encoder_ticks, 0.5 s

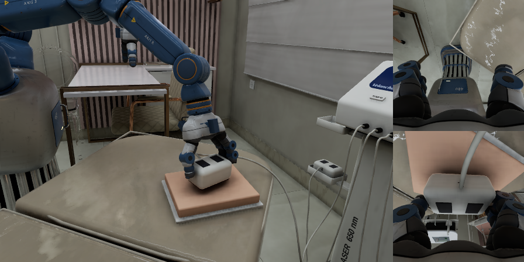R joints 8 68 -48 60 21 38 -56, 579 -510 775, 13 -28 -95, 94 35 3, 96, tips 0 -59 117, 15 59 118, -15 59 118. L joints -44 41 -18 94 -6 56 123, 445 -49 968, 0 0 -100, 0 -100 0, 115, tips 0 72 116, 15 -71 117, -15 -71 117. Torso joints 126. Camera 367 -1048 1061, 29 89 -34, 95 -30 3
2138,2818,1506,2726,2283,2484,1411,96,0,-59,117,15,59,118,-15,59,118,1542,2519,1839,3123,1974,2683,3453,115,0,72,116,15,-71,117,-15,-71,117,126

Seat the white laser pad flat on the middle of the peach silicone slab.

2137,2818,1506,2727,2283,2484,1411,81,0,-49,118,15,49,119,-15,49,119,1542,2519,1839,3123,1974,2683,3453,115,0,72,116,15,-71,117,-15,-71,117,126
